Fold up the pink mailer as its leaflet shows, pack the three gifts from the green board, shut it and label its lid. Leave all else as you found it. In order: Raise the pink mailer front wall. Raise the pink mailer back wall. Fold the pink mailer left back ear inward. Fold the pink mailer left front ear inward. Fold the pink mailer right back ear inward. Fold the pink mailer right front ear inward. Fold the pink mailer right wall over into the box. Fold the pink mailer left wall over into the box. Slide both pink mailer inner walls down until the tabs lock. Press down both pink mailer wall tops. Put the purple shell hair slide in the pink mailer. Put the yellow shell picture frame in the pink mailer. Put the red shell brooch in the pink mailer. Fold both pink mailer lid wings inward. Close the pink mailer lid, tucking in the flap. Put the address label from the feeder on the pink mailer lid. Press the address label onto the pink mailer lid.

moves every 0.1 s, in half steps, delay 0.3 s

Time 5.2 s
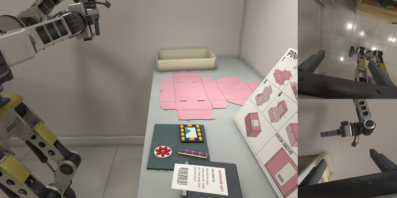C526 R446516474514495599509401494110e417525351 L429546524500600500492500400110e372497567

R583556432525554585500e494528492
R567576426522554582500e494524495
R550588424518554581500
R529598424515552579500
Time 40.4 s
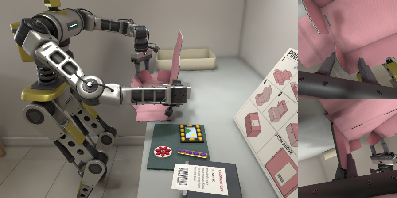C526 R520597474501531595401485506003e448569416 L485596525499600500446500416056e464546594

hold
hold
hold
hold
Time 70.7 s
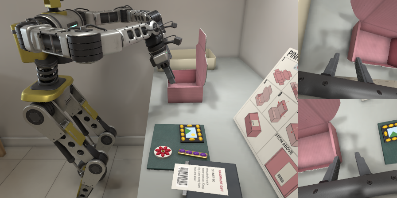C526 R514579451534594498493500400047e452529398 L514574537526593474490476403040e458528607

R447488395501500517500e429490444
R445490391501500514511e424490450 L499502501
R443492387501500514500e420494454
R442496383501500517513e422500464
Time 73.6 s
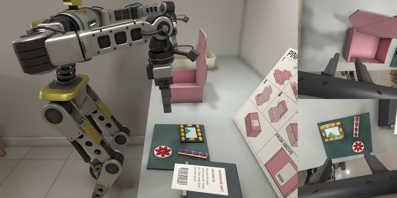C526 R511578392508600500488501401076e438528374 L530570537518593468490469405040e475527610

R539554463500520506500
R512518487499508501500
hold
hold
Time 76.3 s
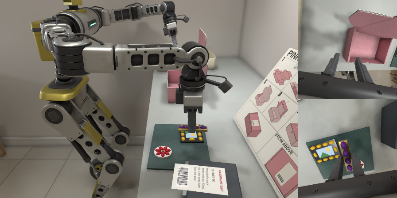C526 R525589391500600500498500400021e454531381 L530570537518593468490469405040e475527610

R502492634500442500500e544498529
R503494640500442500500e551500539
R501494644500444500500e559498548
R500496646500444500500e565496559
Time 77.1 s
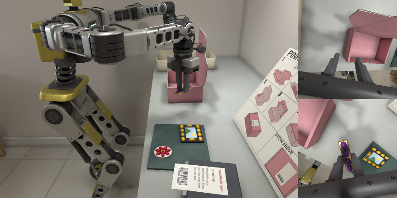C526 R526585453499600500579500438021e475530399 L530570537518593468490470405040e475528610

R497502646500460500500e551500608
R499502644500462500500e541496613
R499504632501462499500e531500612
R501510615501462499500e519502601
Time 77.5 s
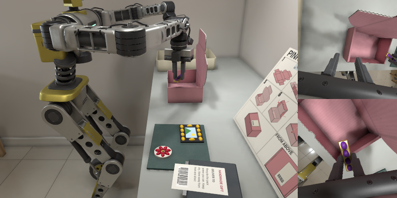C526 R525585485500600499594500466021e487531420 L530570537518593468490470405040e475527610

R502520591501470499500
R503530565500482500500
R503522532500492500500
R501508511
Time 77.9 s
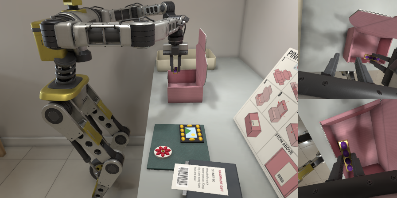C526 R525588506500600500599500489021e491531442 L530571537518593468490470405040e475527610

hold
hold
R501538499
R501574499
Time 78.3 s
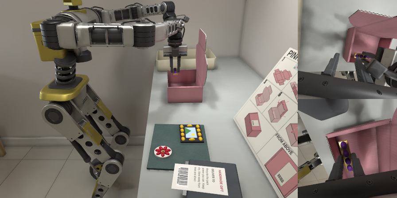C526 R525591510500600500600500493021e491533447 L530570537518593468490470405040e475527610

R500578500
R500562500
R500550500
R501538499
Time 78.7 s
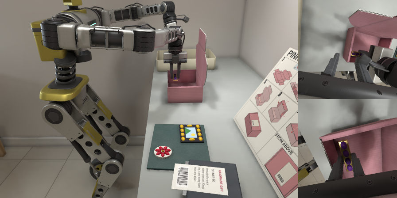C526 R526604510500600499600500493021e491539448 L530571537518593468490470405040e475527610

R499520499
R500506500500500500510
hold
hold
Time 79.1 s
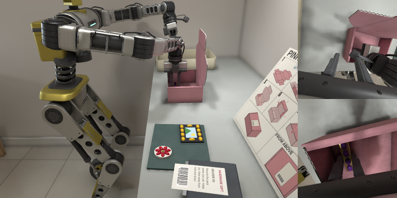C526 R526611510500600500600500493021e490544449 L530571537518593468490470405040e475527610

hold
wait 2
R500458500e504472490
R500414500e509450490
R500398500e506448487
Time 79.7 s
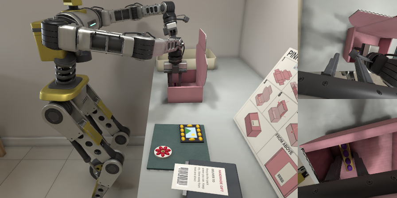C526 R526611510500600499600500493031e490544449 L530570537518593468490469405040e475527610

R500406492500500500511e505452483
R500436449
R498466404500500500511
R498484383
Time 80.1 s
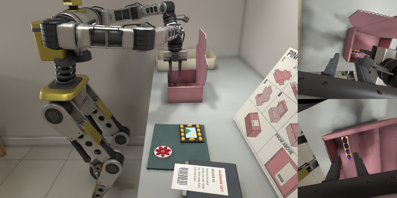C526 R526591510500600500600500493042e491533446 L530571537518593468490469405040e475527610

R500488381501500501509
R498492383e470492402
R498496383499502501509e464492411
R501498382e461494418
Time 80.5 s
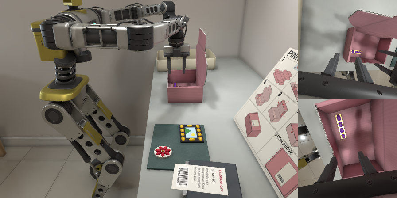C526 R526586483500600501600500492062e488531424 L530570537518593468490469405040e475527610

R501502382499500501508e454496420
R501504382
R503506384500502500508
R501512385
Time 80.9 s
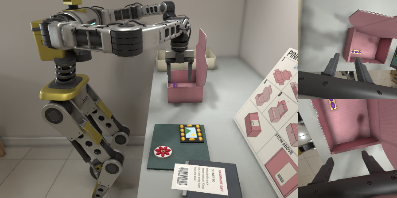C526 R526585457500600500600500492079e479530405 L530571537518593468490469405040e475527610

R501518385500500500507
R503522384
R506526384497502500506e459502465
R506530386e463504472
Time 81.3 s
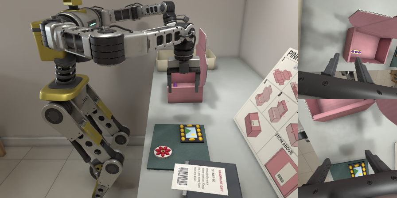C526 R526589432500600501600500491094e468531392 L530570537518593468490469405040e475527610

R505530394e471508479
R501520433e484502488
R500506479
hold
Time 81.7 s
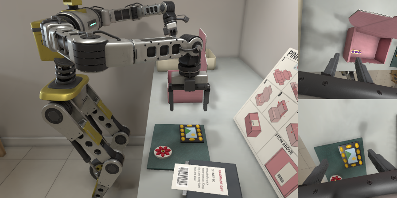C526 R527595408500600500600500490100e460533385 L530571537518593468490470405040e475527610

R501500501
R500508500
R501540501500498500500
R503572503500496500500
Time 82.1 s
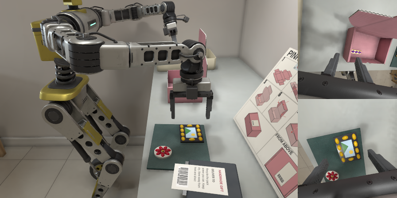C526 R528595407500600500600500491100e460532385 L530571537518593468490469405040e475527610

R503574500
R501554499
R500526500
R500508503
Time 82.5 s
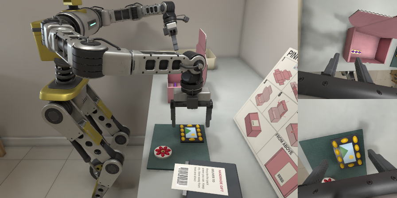C526 R528607407500600500600500492100e461537386 L530571537518593468490470405040e475527610

hold
hold
R500498500500500500470
hold
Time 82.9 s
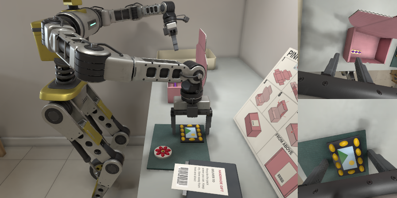C526 R528610408500600500600500492100e461539387 L530570537518593468490470405040e475527610

hold
hold
hold
hold
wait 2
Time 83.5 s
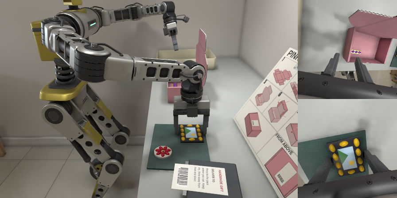C526 R528610408500600500600500492074e461539387 L530570537518593468490469405040e475527610

R500470500500500500495
R500436503500504500500
R502408521500520500500
R504400544501538501500e510464504
R506426568500554500500e522472514
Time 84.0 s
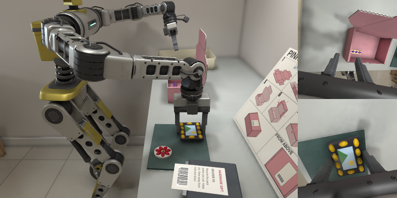C526 R528601408500600500599500489074e460536386 L530570537518593468490470405040e475527610

R507460587500566500500e534484525
R509480606501574501500e544496537
R513486620501576501500e552500550
R513490628500576500500e558498561
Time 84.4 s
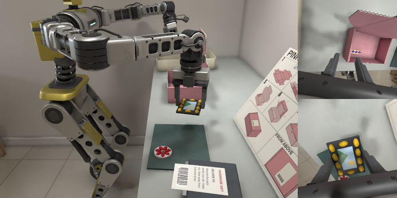C526 R529588422500600500589500454074e465530389 L530571537518593468490470405040e475527610

R514494631500574500500e557496568
R515498630500570500500
R515498627501566499500
R513504625501562499500
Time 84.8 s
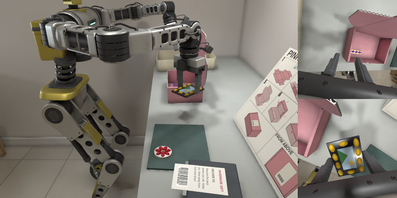C526 R532585453500600500545500411074e477530402 L530571537518593468490470405040e475527610

R513510620500558500500
R509522594500544500500
R506532565501528499500e515510554
R503524530501514499500
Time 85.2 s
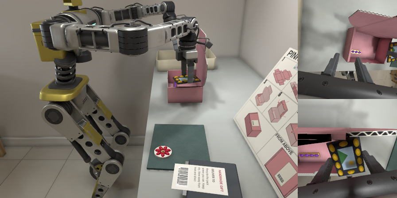C526 R535586477499600499506499400074e488532422 L530570537518593468490470405040e475527610

R500508508
hold
R501498499
R501504499
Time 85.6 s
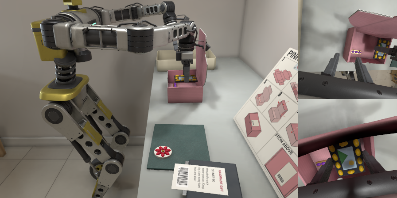C526 R535591485500600499493499400074e490533430 L530571537518593468490470405040e475527610

R501536499
R500570500
R500576500
R500564500
R499550501
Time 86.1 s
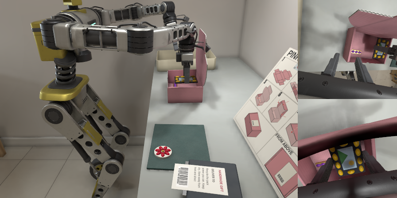C526 R535596485500600500493500400074e489537430 L530570537518593468490469405040e475527610

R500538500
R499520499
R500506500500500500510
hold
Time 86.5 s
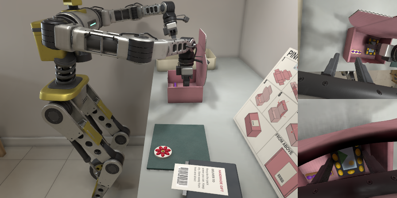C526 R535609485500600500493500400074e489543432 L530570537518593468490470405040e475527610

hold
hold
hold
hold
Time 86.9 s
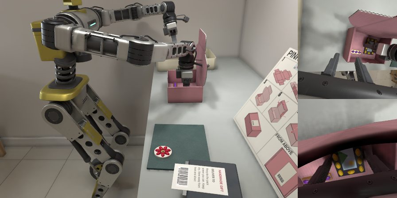C526 R535611485500600500493500400084e489544432 L530570537518593468490469405040e475527610

R500458500
R500416500e503454484
R500398500e507444490
R494406492501500501491e503452484
R475432453e489468444
R455462413500500500495e467480400
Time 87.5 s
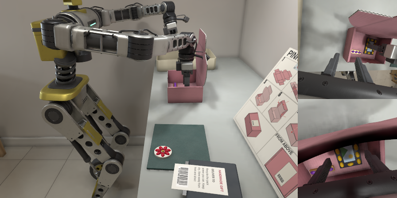C526 R535596485500600500493500400084e489536430 L530570537518593468490469405040e475527610

R447480392
R449490389
R455496389
R458500386
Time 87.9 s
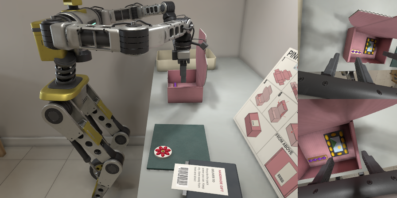C526 R527586470501600500493500400070e483531412 L530570537518593468490469405040e475527610

R459504384
R460506386
R462508387e422490437
R463508386499500501503
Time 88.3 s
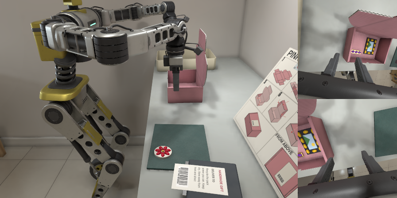C526 R518585445501600500493500400070e468531392 L530570537518593468490469405040e475527610

R467510384
R469516383500500500503
R470522381
R472524382499500501504
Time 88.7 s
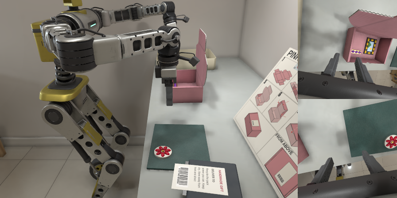C526 R510587419500600500493500400073e450530379 L530570537518593468490469405040e475528610

R476528381
R480530388
R488518430
R496506478
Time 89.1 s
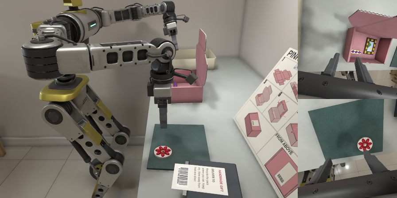C526 R504592393500600500493500400080e435531374 L530570537518593468490469405040e475528610

hold
R501500501
R501506501
R501538501e504500501
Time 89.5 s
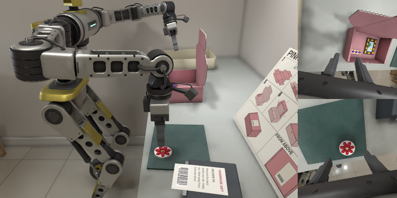C526 R503595384500600500493500400080e432531373 L530571537518593468490469405040e475528610

R501572501e513506504
R501572501
R500554500
R500528500
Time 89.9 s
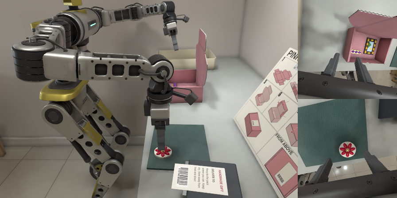C526 R503603384500600500493500400080e434532373 L530570537518593468490469405040e475527610

hold
hold
R500498500500500500470
hold
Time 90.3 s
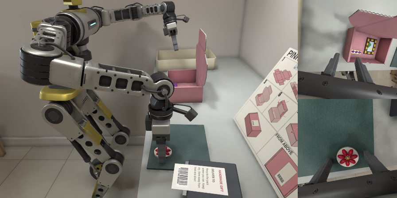C526 R503611384500600500493500400080e435534374 L530571537518593468490470405040e475527610

hold
hold
hold
R500500500500500500497
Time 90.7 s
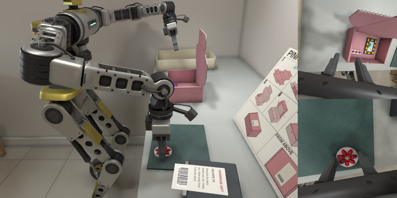C526 R503610384500600500493500400053e435534374 L530570537518593468490469405040e475527610

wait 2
R500466500
R500428506
R503404527
R505404554
R511432575
R516466590
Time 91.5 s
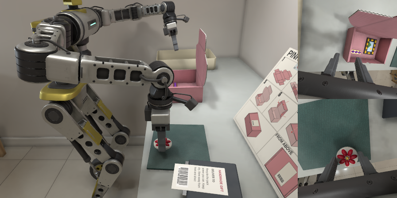C526 R503597387500600500493500400053e433531373 L530570537518593468490470405040e475527610

R524486605e556498516
R530490619e572494525
R536490630
R541492637
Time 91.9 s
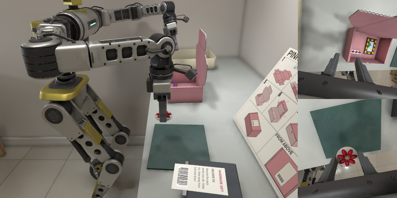C526 R507587409500600500493500400053e441530375 L530571537518593468490470405040e475527610

R542496638
R542496638
R542498635501500499500e591502585
R540500631e581496589
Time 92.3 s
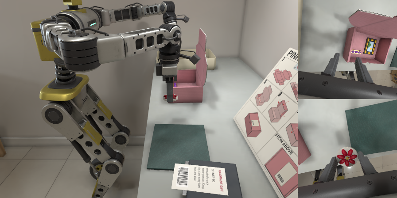C526 R515585435499600499493499400053e462530387 L530570537518593468490470405040e475527610

R545500632
R549500636
R551500638
R548504635
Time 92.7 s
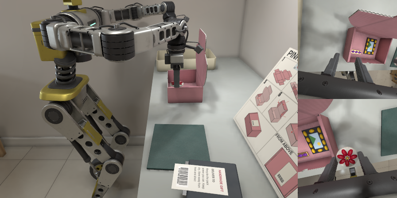C526 R524585465500600500493500400053e481531407 L530571537518593468490470405040e475528610

R544504624e531498633
R536508609e516498622
R524520587e503508598
R513532563e498512571
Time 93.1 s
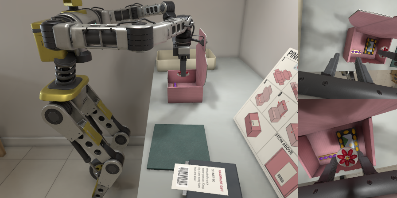C526 R534586494499600500493500400053e491531437 L530570537518593468490470405040e475527610

R506524532e497508536
R502508510e499504510
hold
hold
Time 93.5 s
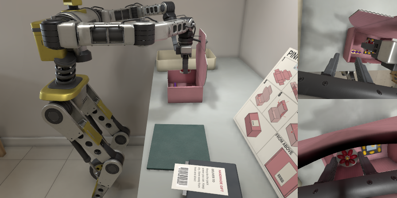C526 R537591508500600500493500400053e491533453 L530571537518593468490470405040e475527610

R501538499
R501574499
R500578500
R499562501
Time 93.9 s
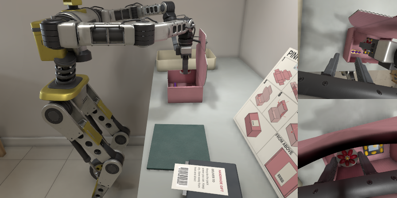C526 R538594508500600500493500400053e491534454 L530570537518593468490470405040e475527610

R500550500
R501538499
R500520500
R499506501500500500510
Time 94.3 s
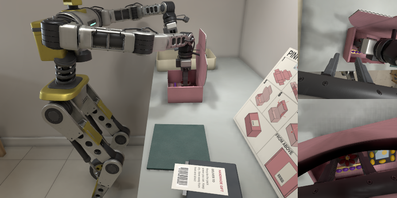C526 R538609508500600500493500400053e489542456 L530570537518593468490470405040e475527610

R500500500
hold
R500500500
hold
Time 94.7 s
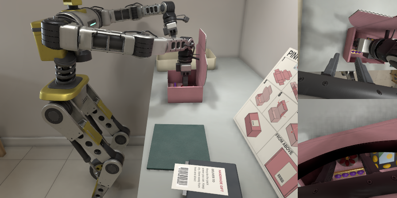C526 R538611508500600500493500400063e489544457 L530570537518593468490469405040e475527610

hold
R500458500
R500414500
R500398500e511444485
R500408500e507444490
R500444500e504468498
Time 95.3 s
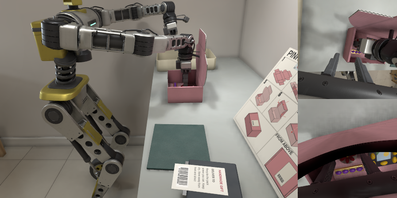C526 R538602509500600500493500400063e490540455 L530570537518593468490469405040e475527610

R499482499
hold
hold
R496474451504486496495 L503492503498520493503
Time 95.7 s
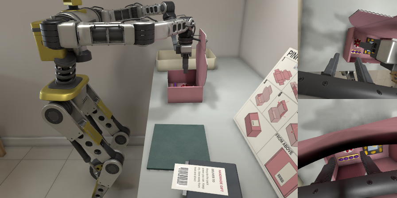C526 R538589508500600500493500400063e491532453 L530570537518593468490469405040e475527610

R491448400507472493500 L506484505495542485500
R488436373508464491497 L509482505496552480503
R487434372509458490500e469474356 L513482506495558479500
R487434375509456490500e457474369 L519482509493562478504
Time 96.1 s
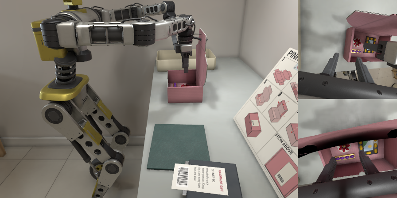C526 R537584498503600503503503400058e491530439 L531569538518592464474469409043e474528612

R489438382509456490500e448480385 L524482509495564476500
R489444396511456491500 L530486508495564476503
R491450411509454490500 L539488508493564475500
R494456430509456490497 L551488509493564475505
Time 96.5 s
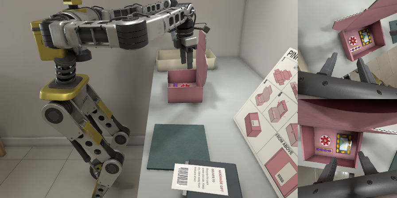C526 R534570471509599512535508407055e483525411 L535565540513587453432474432050e473529612

R496466448509458490500 L570490509496562475500
R503474464511456488500 L575494506496560478500e559490426
R510482480512450487500 L562496503496558478500
R526486492513444485506 L541502499496546480496
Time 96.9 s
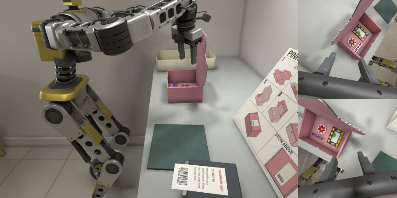C526 R533560455511597523564511424052e474525397 L546562542504583445405486472058e481531604

R559490500513438485500 L519518491499524489500
R577492505515434484500 L505534477501506496489
R571496508513436482500 L498552466
R550502510512448484497 L497550465500500500500
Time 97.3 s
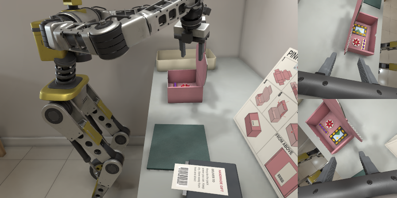C526 R542556453507592539593508464058e475527399 L556564541495582443400498506044e489530591

R525516517505472491500 L499528480
R508536524500492497489
R501554528e500522503 L499498501
R500556527e497524500
